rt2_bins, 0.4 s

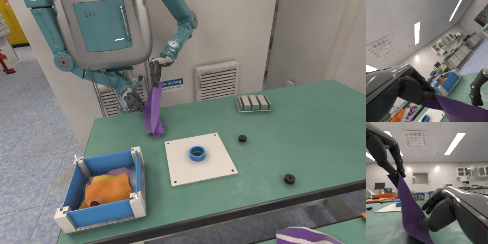R 305 100 54, 64 60 -49, 76 -40 51, 22, tips 15 27 125, 21 65 126, 4 65 126. L 328 170 166, 61 -28 -74, -67 32 -67, 0, tips 14 -38 125, 23 -47 124, 5 -47 125. Base. Camera 1102 175 503, -81 10 -57, 18 98 -8

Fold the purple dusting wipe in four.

0 126 129 127 128 128 128 242 128 134 128 128 122 128 128 122 128 128 128 128 128 128 128 255 128 128 128 128 128 128 128 128 128 128 128 128
